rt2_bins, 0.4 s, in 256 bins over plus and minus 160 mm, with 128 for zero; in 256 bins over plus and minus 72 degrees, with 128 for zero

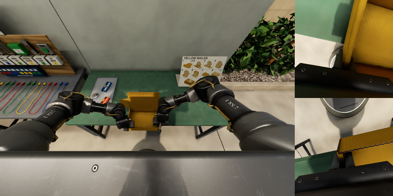R 376 -96 32, 1 0 -100, 1 100 0, 10. L 375 149 24, 19 0 -98, -1 -100 -1, 9. Base. Head 0 56. Camera 119 0 811, 56 0 -83, 0 -100 0

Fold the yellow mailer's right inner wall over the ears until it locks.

0 127 128 126 129 128 128 203 128 128 128 128 128 128 246 128 128 128 128 128
